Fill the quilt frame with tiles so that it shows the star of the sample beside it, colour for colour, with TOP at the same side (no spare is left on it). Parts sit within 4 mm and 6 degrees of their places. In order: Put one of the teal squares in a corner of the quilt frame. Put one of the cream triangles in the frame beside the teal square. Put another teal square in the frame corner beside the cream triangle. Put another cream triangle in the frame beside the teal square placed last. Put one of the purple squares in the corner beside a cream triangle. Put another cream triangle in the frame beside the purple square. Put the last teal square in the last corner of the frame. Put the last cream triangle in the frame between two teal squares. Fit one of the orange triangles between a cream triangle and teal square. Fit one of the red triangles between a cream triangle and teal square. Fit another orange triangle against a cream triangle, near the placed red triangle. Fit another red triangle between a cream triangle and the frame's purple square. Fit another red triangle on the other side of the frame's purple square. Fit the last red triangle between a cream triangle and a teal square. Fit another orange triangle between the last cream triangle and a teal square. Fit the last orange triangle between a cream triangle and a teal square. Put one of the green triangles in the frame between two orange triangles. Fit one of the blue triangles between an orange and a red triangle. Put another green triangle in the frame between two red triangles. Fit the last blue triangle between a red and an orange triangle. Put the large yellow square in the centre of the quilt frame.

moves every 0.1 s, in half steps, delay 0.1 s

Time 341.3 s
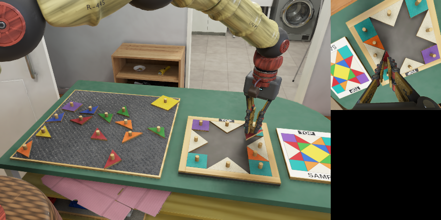C533 R569625421500600500416500554011e492509366

R499526497
R498518499
R498510499501500498500
R500508500
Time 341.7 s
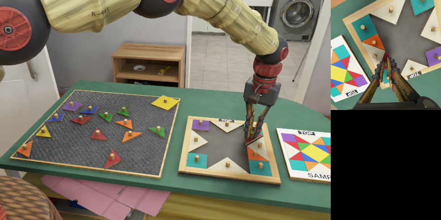C533 R569630421499600500415499552011e493513366

R503502499
R504500500
R504498500
hold
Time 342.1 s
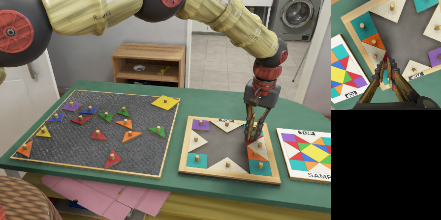C533 R570632421500600500415500552011e494514367

hold
R496496498500500500516
hold
hold
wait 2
